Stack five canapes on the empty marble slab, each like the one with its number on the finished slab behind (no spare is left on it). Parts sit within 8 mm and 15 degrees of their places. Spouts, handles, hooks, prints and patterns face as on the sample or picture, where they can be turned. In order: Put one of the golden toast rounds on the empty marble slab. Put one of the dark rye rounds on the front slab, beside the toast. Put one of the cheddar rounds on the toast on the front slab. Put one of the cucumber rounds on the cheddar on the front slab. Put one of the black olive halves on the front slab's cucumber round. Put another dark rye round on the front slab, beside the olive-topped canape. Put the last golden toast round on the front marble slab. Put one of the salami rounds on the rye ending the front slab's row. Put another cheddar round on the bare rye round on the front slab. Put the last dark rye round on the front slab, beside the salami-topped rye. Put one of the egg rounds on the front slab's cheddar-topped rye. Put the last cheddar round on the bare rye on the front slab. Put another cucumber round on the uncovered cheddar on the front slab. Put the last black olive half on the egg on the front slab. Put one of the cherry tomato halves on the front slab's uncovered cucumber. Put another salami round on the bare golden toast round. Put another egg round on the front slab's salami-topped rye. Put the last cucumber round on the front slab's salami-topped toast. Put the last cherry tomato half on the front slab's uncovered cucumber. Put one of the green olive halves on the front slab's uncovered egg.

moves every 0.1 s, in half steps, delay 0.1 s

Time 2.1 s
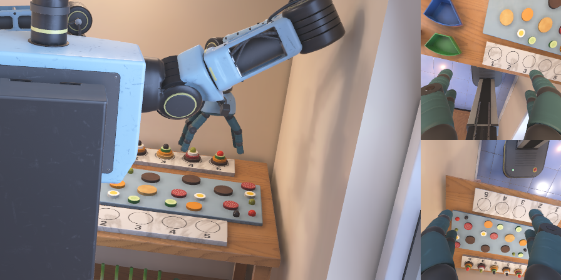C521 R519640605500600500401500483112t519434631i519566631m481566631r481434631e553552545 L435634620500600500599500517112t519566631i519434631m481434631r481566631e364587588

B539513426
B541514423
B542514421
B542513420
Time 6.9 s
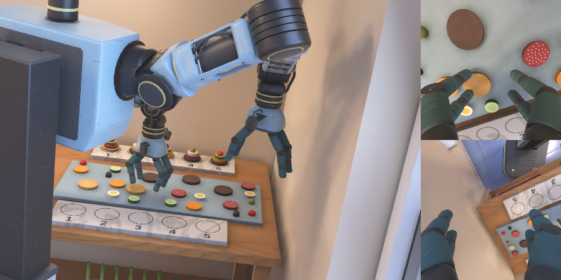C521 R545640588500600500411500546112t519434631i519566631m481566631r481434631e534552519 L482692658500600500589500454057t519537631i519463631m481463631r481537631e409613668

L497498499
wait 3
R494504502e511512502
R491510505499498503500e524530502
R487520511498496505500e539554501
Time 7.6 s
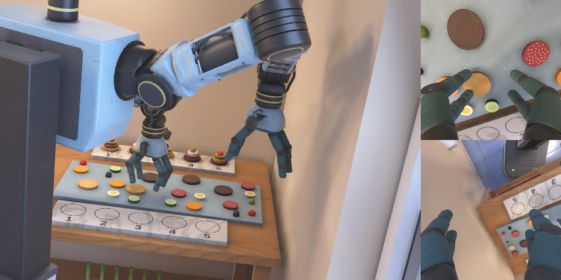C521 R544640588500600500411500546112t519434631i519566631m481566631r481434631e534553519 L482692657500600500589500454057t519537631i519463631m481463631r481537631e409613668

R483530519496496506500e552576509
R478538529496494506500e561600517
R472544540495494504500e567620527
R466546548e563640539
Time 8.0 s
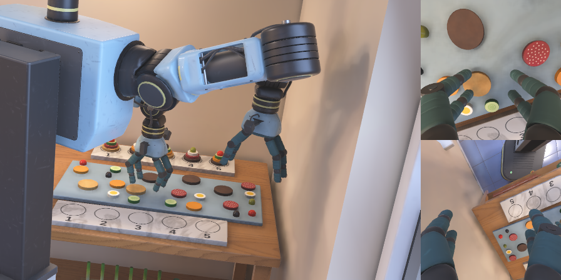C521 R542645591496600498410498544112t519434631i519566631m481566631r481434631e542564520 L482692657500600500589500454057t519537631i519463631m481463631r481537631e409613668

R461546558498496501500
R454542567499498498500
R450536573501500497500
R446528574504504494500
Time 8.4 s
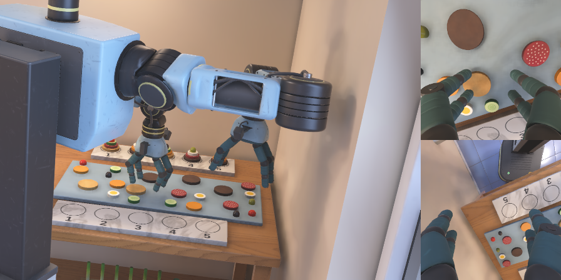C521 R535654602495600495409498542112t519434631i519566631m481566631r481434631e553596531 L482692657500600500589500454057t519537631i519463631m481463631r481537631e409613668

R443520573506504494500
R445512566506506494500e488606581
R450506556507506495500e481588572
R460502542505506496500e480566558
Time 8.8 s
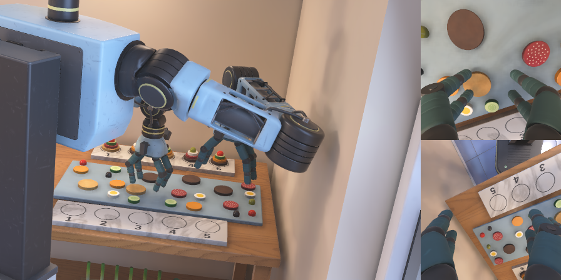C521 R528657613498600498410499544112t519434631i519566631m481566631r481434631e552611542 L482692658500600500589500454057t519537631i519463631m481463631r481537631e409613668

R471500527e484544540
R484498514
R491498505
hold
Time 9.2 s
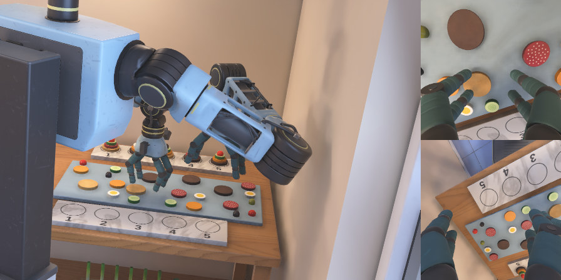C521 R523658619500600499411500546112t519434631i519566631m481566631r481434631e550620550 L482692658500600500589500454057t519537631i519463631m481463631r481537631e409613668

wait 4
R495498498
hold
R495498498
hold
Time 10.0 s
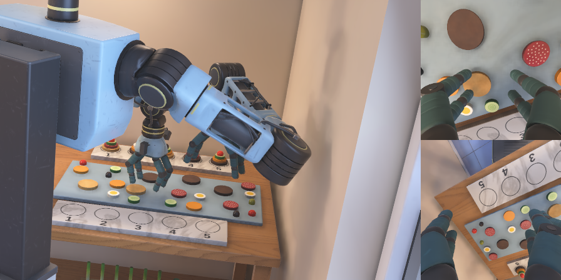C521 R522658619500600500411500546112t519434631i519566631m481566631r481434631e550621550 L482692658500600500589500454057t519537631i519463631m481463631r481537631e409613668

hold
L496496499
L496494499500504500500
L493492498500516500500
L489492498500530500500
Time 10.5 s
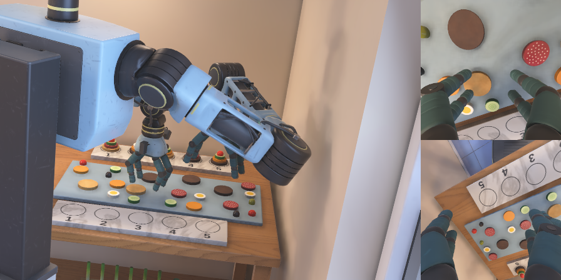C521 R522658619500600500411500546112t519434631i519566631m481566631r481434631e550621550 L481691658500600500587500451057t519537631i519463631m481463631r481537631e409612669

L487492498500542500500
L485494499500546500500
L485496499500548500500
L484496497500548500500
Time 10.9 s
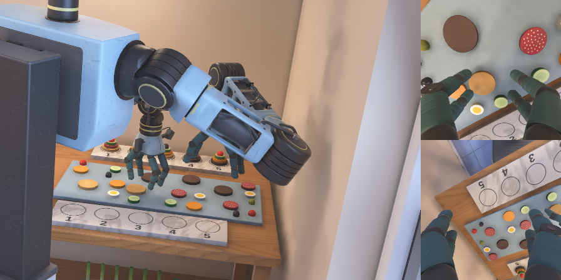C521 R522658619500600500411500546112t519434631i519566631m481566631r481434631e550621550 L479690657500600500572500431057t519537631i519463631m481463631r481537631e407611670

L485498499500548500500
L485498499500546500500
L485500499500546500500
L485500499500546500500
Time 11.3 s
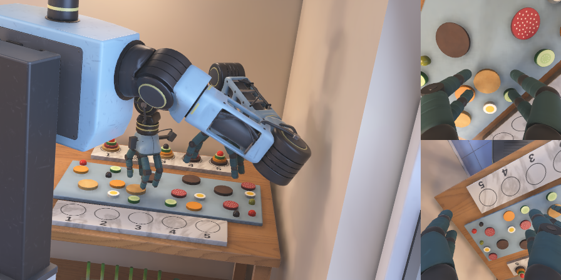C521 R522658619500600500411500546112t519434631i519566631m481566631r481434631e550621550 L478690657500600500553500415057t519537631i519463631m481463631r481537631e406610671

L485502499500548500500
L485502499500548500500
L487502498500546500500
L487504498500546500500
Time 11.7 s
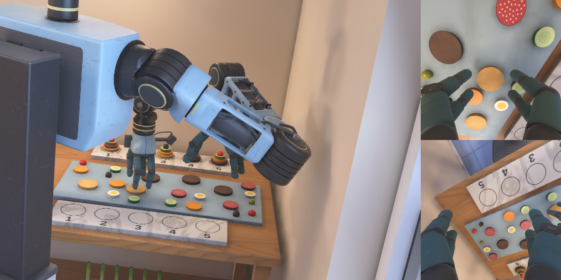C521 R522658619500600500411500546112t519434631i519566631m481566631r481434631e550621550 L475690657500600500527500404057t519537631i519463631m481463631r481537631e405609671

L490506497500546500500
L491506499500544500500
L495504498500532500500
hold
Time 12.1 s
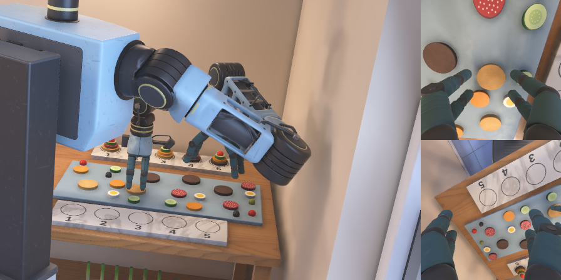C521 R522658619500600500411500546112t519434631i519566631m481566631r481434631e550621550 L474692657500600500498500400057t519537631i519463631m481463631r481537631e404608672

L497500499
hold
hold
L497516499t500494500i500506500m500506500r500494500
L497532499t500498500i500502500m500502500r500498500
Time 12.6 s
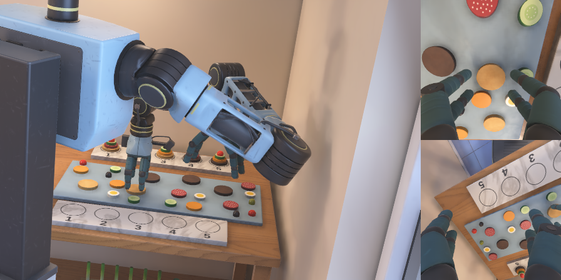C521 R522657619500600500411500546112t519434631i519566631m481566631r481434631e550621550 L474692657500600500496500400055t519535631i519464631m481464631r481536631e404609672

L497534499t500497500i500504500m500504500r500496500
L497522499t500495500i500505500m500505500r500495500
L497510499
Lt500495500i500505500m500505500r500495500
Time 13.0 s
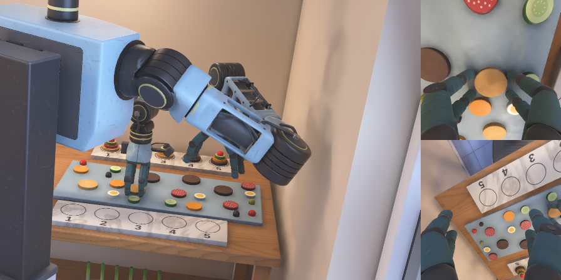C521 R522658619500600500411500546112t519434631i519566631m481566631r481434631e550621550 L474697657500600500496500400046t519531631i519469631m481469631r481531631e405611671

Lt500499500i500502500m500502500r500498500
Lt500498499i500504499m500505499r500495499
Lt500497499i500504499
hold
Lt500498500
Li500503500m500503500
Lt500499500i500501500m500502500r500499500
L497498499t500500499i500499500m500499500r500501500
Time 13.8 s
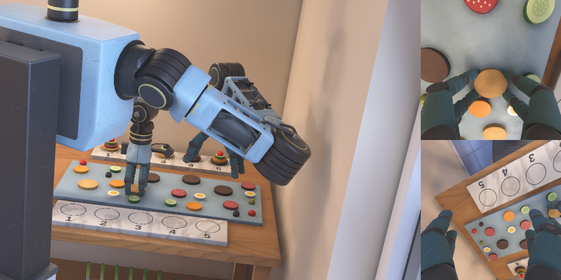C521 R522658619500600500411500546112t519434631i519566631m481566631r481434631e550621550 L474697657500600500496500400038t519527631i519473631m481473631r481527631e405611671

Lt500502500i500498500m500498500r500502500
Lt500505500i500496500m500495500r500505500
Lt500509500i500492500m500492500r500508500
Lt500507500
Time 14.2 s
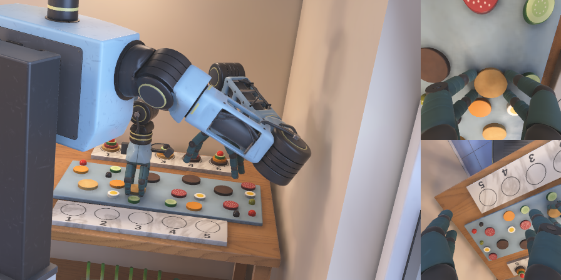C521 R522658619500600500411500546112t519434631i519566631m481566631r481434631e550621550 L474697657500600500496500400042t519529630i519471631m481471631r481529631e405611671

Lr500505500
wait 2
Lt500501500
L497498499t500494500i500506500m500506500r500494500
L497496499t500498500i500503500m500503500r500497500
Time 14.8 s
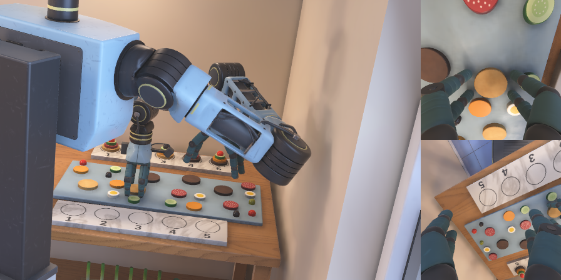C521 R522658619500600500411500546112t519434631i519566631m481566631r481434631e550621550 L474697657500600500496500400056t519536630i519464631m481464631r481536631e405611671

Lt500497500i500504500m500504500r500496500
L497500499t500496500i500505500m500505500r500495500
L497508499
Lt500496500i500505500m500505500r500496500
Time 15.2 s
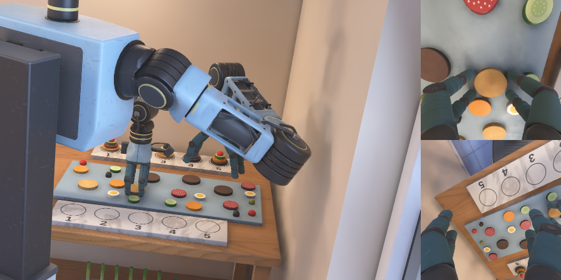C521 R522657619500600500411500546112t519434631i519566631m481566631r481434631e550621550 L474697657500600500496500400045t519530630i519470631m481470631r481530631e405611671

Lt500499500i500501500m500501500r500499500
Lt500499501i500504500m500504500r500496500
Lt500499501
Lt500498500r500496500
Lt500498500i500504500m500504500r500496500
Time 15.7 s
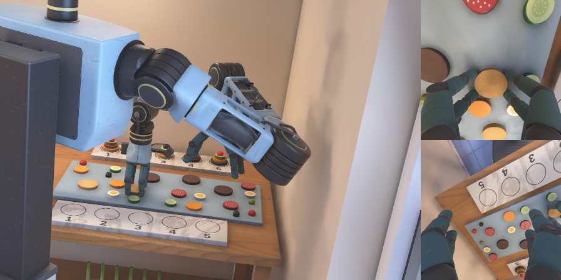C521 R522657619500600500411500546112t519434631i519566631m481566631r481434631e550621550 L474697657500600500496500400039t519528631i519473631m481472631r481528631e405611671

hold
hold
R504510528t500512500i500488500m500488500r500512500e502500525 L497500499i500503499
R512522557e498508547 L497492497
R518530581t500511500i500489500m500489500r500511500e490518567 L499476485500494500500
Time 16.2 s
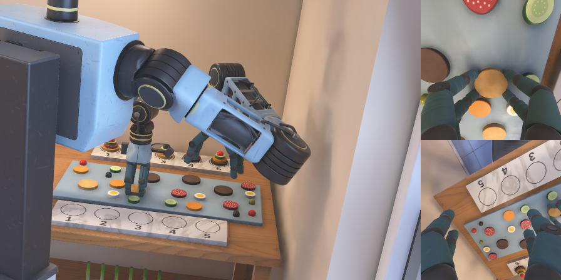C521 R523659621500600500411500546103t519441632i519560632m481560632r481440632e550621551 L474697657500600500496500400038t519527631i519474631m481473631r481527631e405611671

R519532589t500511499i500490499m500490499r500510499e483522572 L503460471500488500500m500503499
R517532589t500511500i500490500m500490500r500510500 L506454445500480500500
R518530587503500497500t500511500i500489500m500489500r500511500 L511456424500478500500
R518532587t500505500i500489500m500489500r500511500 L512468409500476500500
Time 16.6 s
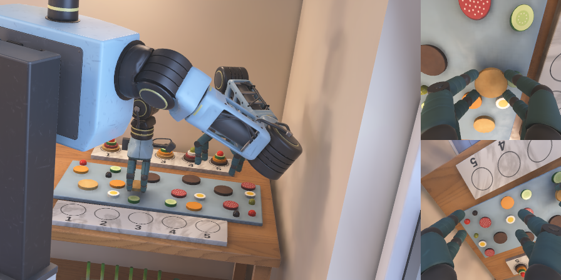C521 R526664637499600499411500546076t519455631i519547631m481547631r481453631e547624563 L475691651500600500503500400038t519527631i519474631m481474631r481527631e406609671

R518532587t500505500i500491500m500491500r500509500 L516480401500474500500
R518536587t500505500i500496500m500496500r500504500 L515494399500474500500
R518538587t500502500i500498500m500498500r500502500 L515502399498474501500
R517544583t500503500i500496500m500496500r500504500 L514516402498474501500i500502500
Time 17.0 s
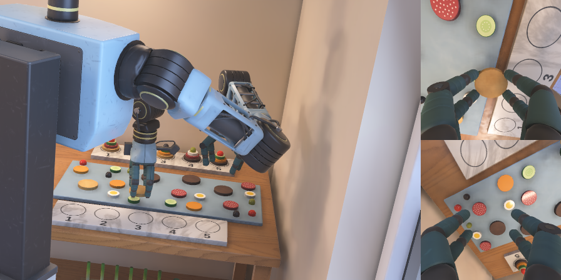C521 R530670652500600499411500546060t519462631i519538631m481538631r481462631e543626576 L478688635500600500519500402037t519527631i519474631m481474631r481527631e412610668

R517550579i500497500m500497500r500503500 L512528409499476498500
R515560571t500503499i500496499m500496499r500504499 L510536426499478498500
R514568563t500500499i500501500m500501500r500499500 L505538449499480498500
R509578550t500499500i500501500m500501500r500499500 L503532471
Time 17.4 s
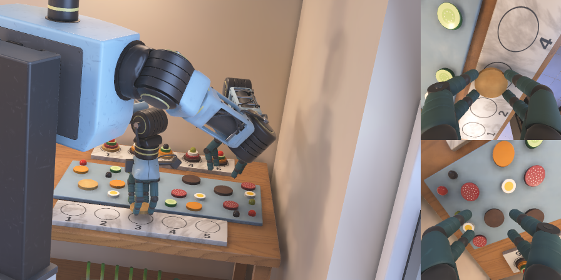C521 R534681666500600499411500546054t519464631i519535631m481535631r481465631e535626590 L481693619500600500534500406038t519527631i519474631m481474631r481527631e420616661

R506580534 L500522487
R500560517 L499510496500498500500
L497504499
Lr500496499
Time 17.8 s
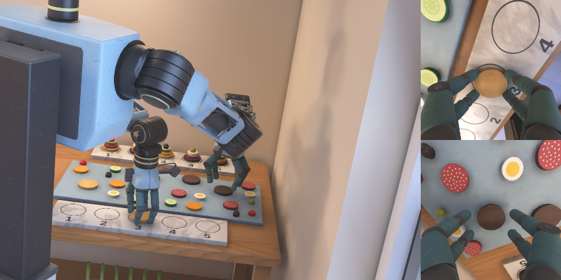C521 R535692671500600500411500546057t519463631i519536631m481536631r481464631e530627595 L481696618500600500537500407038t519527631i519474631m481474631r481527631e421618659

R497500499 L497500499
hold
Lr500497499
R497508499t500511500i500490500m500490500r500510500
R496524499t500503500i500496500m500496500r500504500
